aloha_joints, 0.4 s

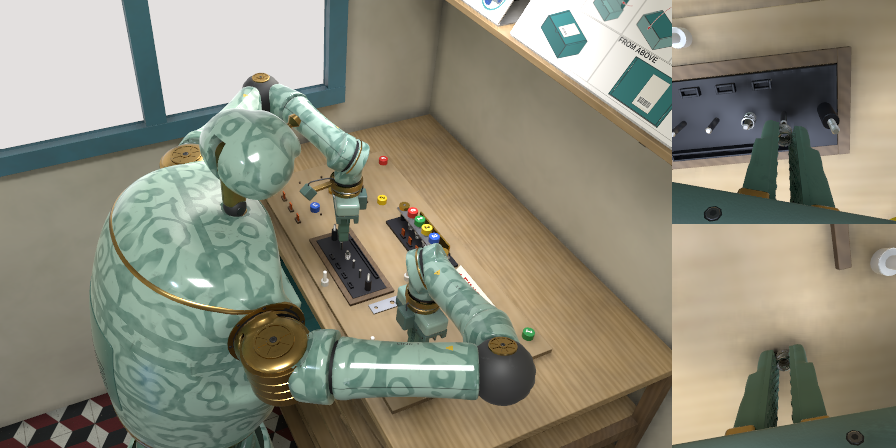R joints 115 37 -108 123 -116 91 -123, 430 -131 30, -1 0 -100, 0 -100 0, 11. L joints 109 49 -93 128 127 -107 93, 419 183 69, -2 0 -100, 33 94 -1, 10. Torso joints 197. Base. Camera -89 -834 1080, 33 68 -65, 91 -41 2
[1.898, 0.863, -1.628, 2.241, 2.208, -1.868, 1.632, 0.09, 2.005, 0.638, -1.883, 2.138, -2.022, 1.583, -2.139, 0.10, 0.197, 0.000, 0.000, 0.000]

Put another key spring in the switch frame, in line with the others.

[1.872, 0.872, -1.632, 2.265, 2.156, -1.851, 1.640, 0.00, 2.004, 0.638, -1.883, 2.138, -2.022, 1.583, -2.139, 0.00, 0.197, 0.000, 0.000, 0.000]
